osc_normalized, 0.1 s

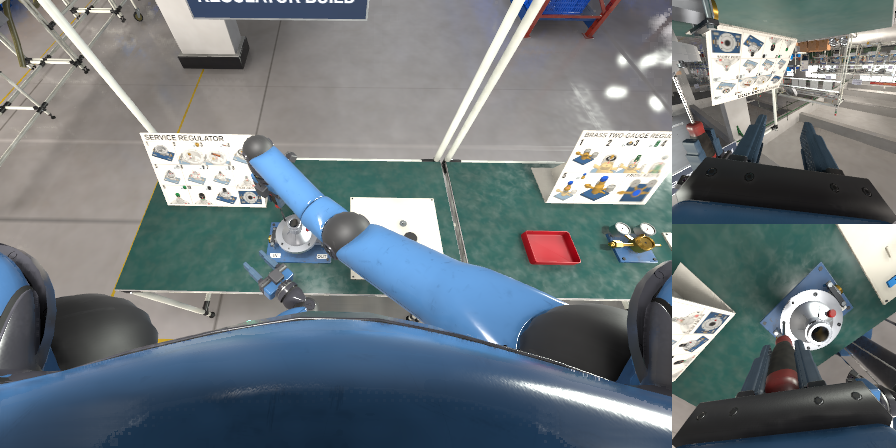R 532 200 238, 0 0 -100, -54 -84 0, 30. L 346 258 176, 65 76 3, -75 63 22, 49. Base. Camera 93 1 942, 45 1 -89, 2 -100 0

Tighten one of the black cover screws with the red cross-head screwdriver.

[0.001, -0.002, -0.016, 0.001, 0.000, 0.069, 0.98, 0.000, 0.000, 0.000, 0.000, 0.000, 0.000, -0.03, 0.000, 0.000, 0.000]
